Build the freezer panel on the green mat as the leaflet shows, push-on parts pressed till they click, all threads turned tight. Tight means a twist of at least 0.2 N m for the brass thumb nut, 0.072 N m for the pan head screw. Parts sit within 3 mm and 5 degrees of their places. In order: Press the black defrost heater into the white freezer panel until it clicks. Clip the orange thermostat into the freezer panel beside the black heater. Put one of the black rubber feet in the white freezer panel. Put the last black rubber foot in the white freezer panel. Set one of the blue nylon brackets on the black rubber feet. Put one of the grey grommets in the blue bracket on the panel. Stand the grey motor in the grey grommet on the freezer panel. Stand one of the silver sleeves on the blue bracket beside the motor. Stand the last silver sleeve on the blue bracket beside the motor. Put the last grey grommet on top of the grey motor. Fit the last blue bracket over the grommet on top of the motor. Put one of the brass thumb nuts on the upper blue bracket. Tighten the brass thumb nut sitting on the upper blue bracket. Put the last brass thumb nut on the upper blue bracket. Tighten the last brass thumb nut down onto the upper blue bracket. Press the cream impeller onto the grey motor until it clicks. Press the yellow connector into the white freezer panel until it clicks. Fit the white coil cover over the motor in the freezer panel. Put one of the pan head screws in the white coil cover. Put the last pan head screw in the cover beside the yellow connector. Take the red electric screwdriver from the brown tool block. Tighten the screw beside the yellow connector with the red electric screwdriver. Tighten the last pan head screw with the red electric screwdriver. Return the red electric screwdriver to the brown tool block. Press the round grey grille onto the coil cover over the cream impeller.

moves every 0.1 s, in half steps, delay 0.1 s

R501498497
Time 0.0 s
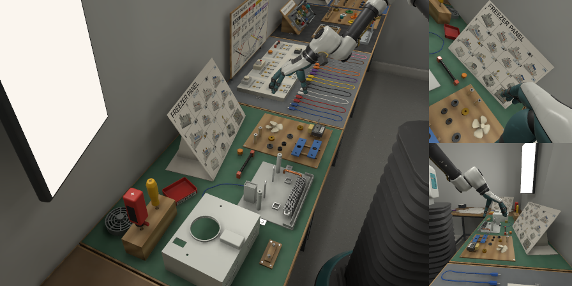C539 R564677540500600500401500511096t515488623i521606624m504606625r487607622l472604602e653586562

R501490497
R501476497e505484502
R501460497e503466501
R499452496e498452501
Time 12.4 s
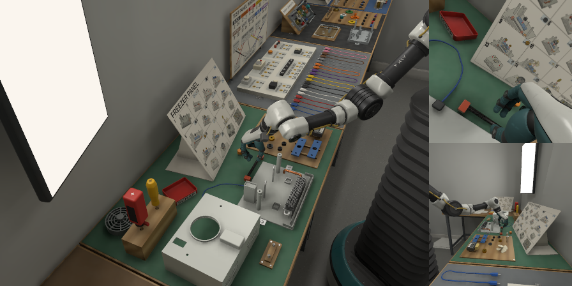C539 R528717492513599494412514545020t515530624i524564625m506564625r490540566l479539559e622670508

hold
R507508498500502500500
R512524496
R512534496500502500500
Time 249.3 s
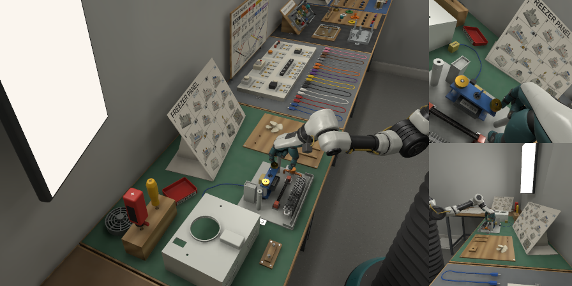C539 R552709474500600500411500545028t515519625i513580625m507544574r490540566l478540559e650684473

R510498475i501492500
R503498468i502490499
R493496469i502492499
R483496466i502490499
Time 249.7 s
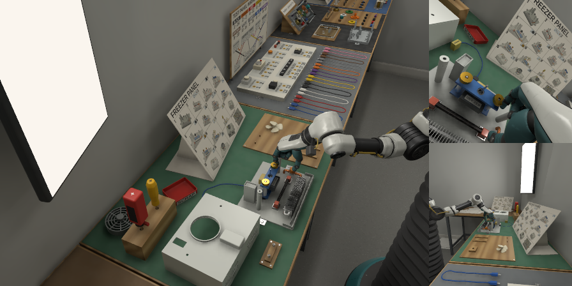C539 R554709472501600502412500547028t515519625i513580625m507544574r490540566l478540559e651684470

R475496468i503488499
R468496469i503488499
R464496475i503489499
R463496481i503491499
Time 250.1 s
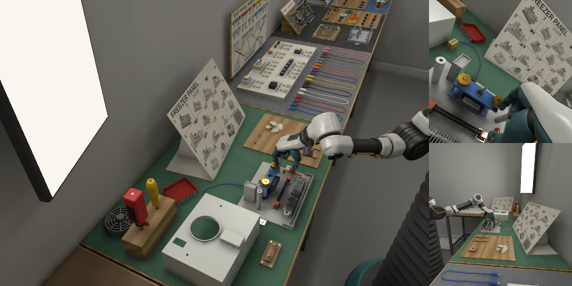C539 R552709473502600503413500549024t515519625i514572625m507544574r490540566l478540559e648683469

R467498485i503494499
R475498490
R485498491i502503500
R495498492i502507501
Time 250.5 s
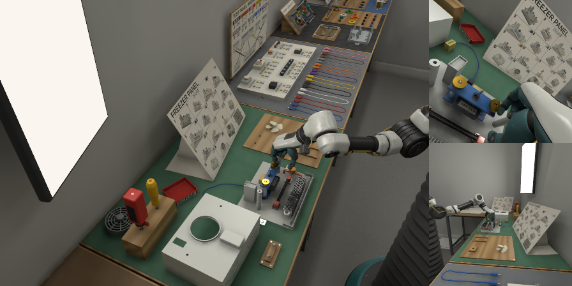C539 R551709475501600502412500548019t515519625i516562623m507544574r490540566l478540559e647682472

R503496488i502511502
R511496485i502513503
R514496481i502512502
R512498475i503510502
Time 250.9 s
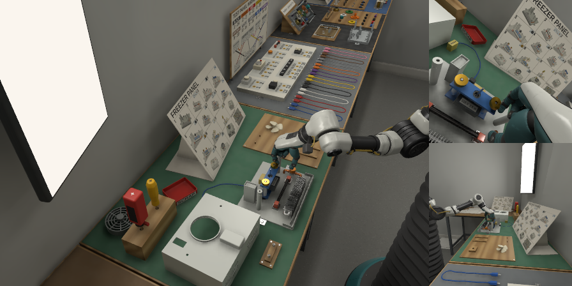C539 R553709474500600501411500546024t515519625i515573625m507544574r490540566l478540559e650684473

R505498468i503506501
R497498464
R487498463i504499500
R477498466i505500500
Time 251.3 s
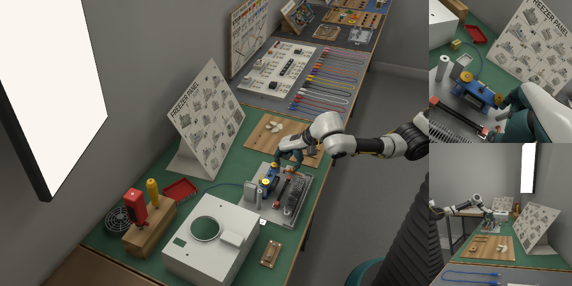C539 R555708471501600501412500547025t515519625i514574625m507544574r490540566l478540559e651684469

R466498473i505503500
R467500491
R473502510i502508501
R482498521i499505501
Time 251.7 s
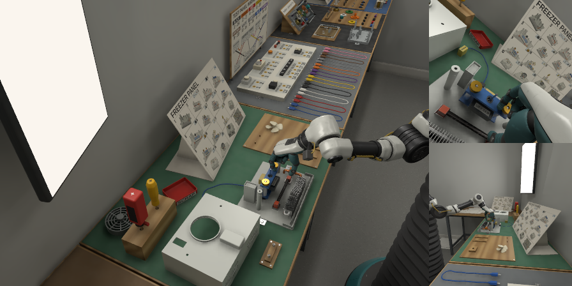C539 R549709468501600500411500545026t515519625i519577625m507544574r490540566l478540559e647682468

R494496524i497500500
R502494520i498498500
Ri498495500
R506496505i498494500
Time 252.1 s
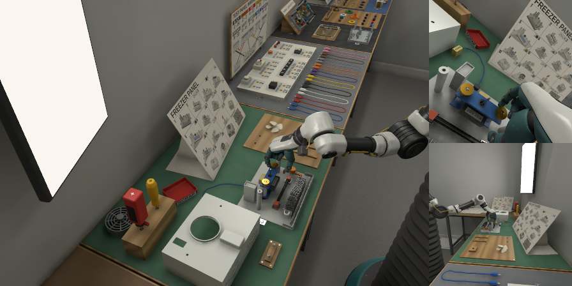C539 R547708472500600500411500545028t515519625i517579626m507544574r490540566l478540559e646682471

Ri498493499
Ri498492499
Ri499492499
R510498501i499491499
R516498505i500491499
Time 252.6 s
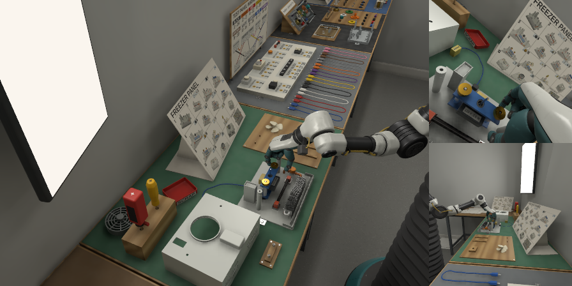C539 R547708472500600500411500545027t515519625i514578626m507544574r490540566l478540559e647682472

R523498508i500490499
R530498505i501489498
R531498495i502488498
R526496482
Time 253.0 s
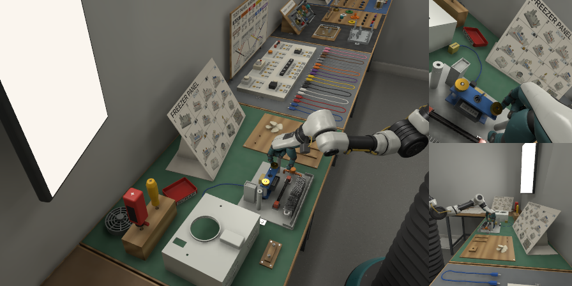C539 R551709474500600501411500545026t515519625i513577625m507544574r490540566l478540559e650684474

R516496473i502490499
R509496469
R497498470i501497500
R488498475i500503501
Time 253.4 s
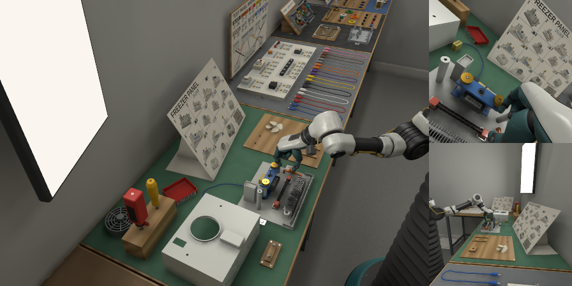C539 R554708470500600500411500545021t515519625i516566624m507544574r490540566l478540559e651684470

R483498484i499507501
R478496494i499510502
R480498504i499511501
R479498514i499512501
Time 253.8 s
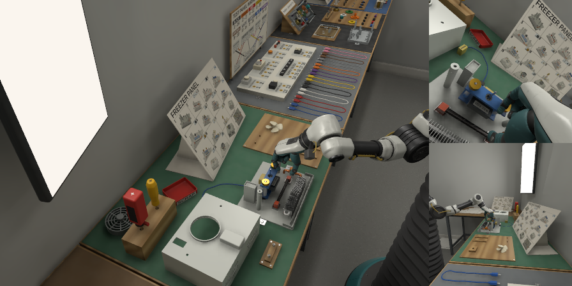C539 R550708467500600500411500545021t515519625i516566624m507544574r490540566l478540559e648682468

R486498523i499514501
R493498530i498516502
R505498533i497516501
R517498530i497509500
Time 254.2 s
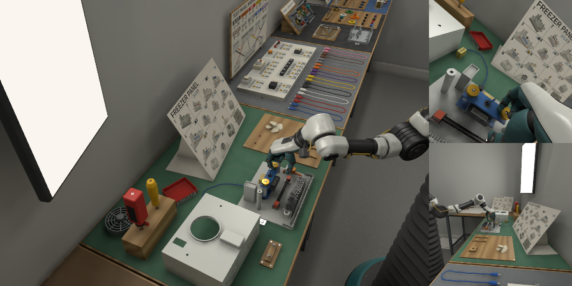C539 R547709470500600500410500544027t515519625i516579626m507544574r490540566l478540559e646682471

R525496516i498502500
R526494502i500494500
R525496492i501491500
R521498486
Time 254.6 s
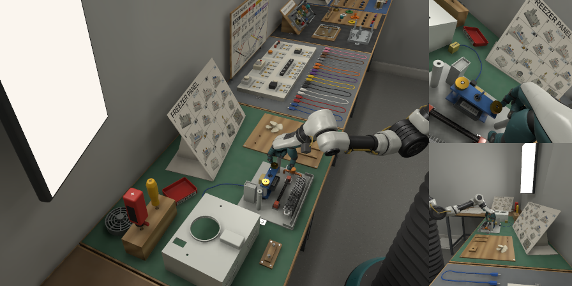C539 R551708474500600500411500545029t515519625i514582626m507544574r490540566l478540559e650684473

R516498479i502491500
R509498471i502489499
R501498466i503487499
R489496467i503490499
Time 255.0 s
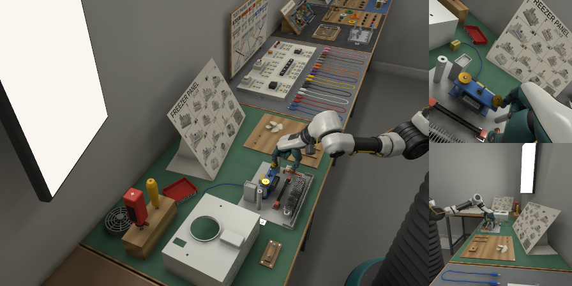C539 R554709472501600501411500546028t515519625i513579626m507544574r490540566l478540559e651684470

R479496466i503488499
R468496469i504488499
R464496473i504488499
R462496479i504490499
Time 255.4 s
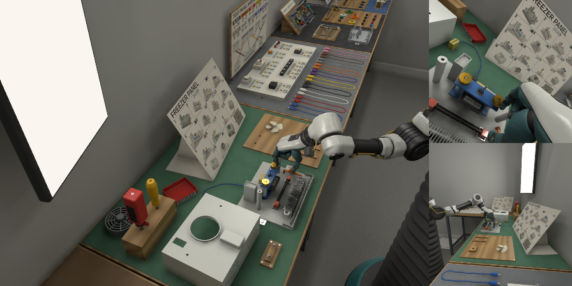C539 R553709473502600503413500549025t515519625i514574625m507544574r490540566l478540559e649683469

R465496483494490503500
R471498488
R481496488i503502500
R491496491i503506501
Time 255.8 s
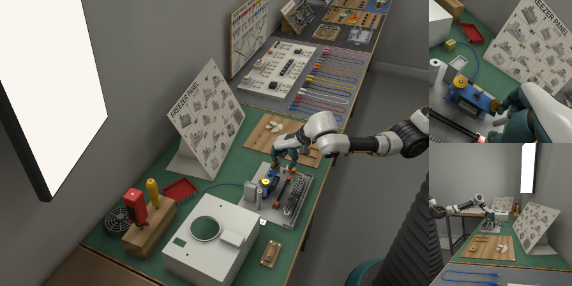C539 R551709475501600502413500548019t515519625i515563624m507544574r490540566l478540559e647682471

R499496490i503509502
R507496489i503511502
R512496483i503512502
R514496477i503511501
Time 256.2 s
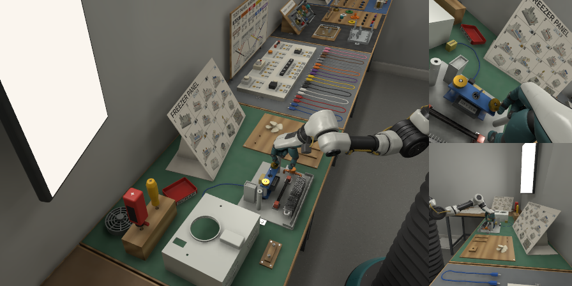C539 R552709475500600501412500547022t515519625i516569625m507544574r490540566l478540559e650684473

R509496471i503509501
R501498466
R491498463
R481498464i504502501
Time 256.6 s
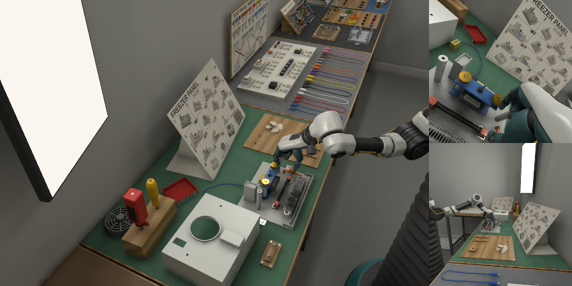C539 R555709472500600501412500547026t515519625i514576625m507544574r490540566l478540559e652684470

R471498469
R467500487
R472500504i502508501
R478498516i501506500
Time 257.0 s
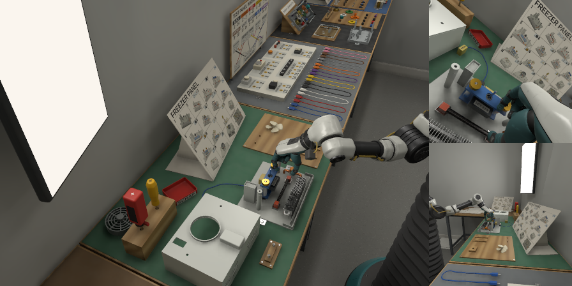C539 R550709467500600500411500545025t515519625i519575626m507544574r490540566l478540559e648682468

R488496521i500503500
R498496522i498501500
R503494516i498499500
Ri498497499
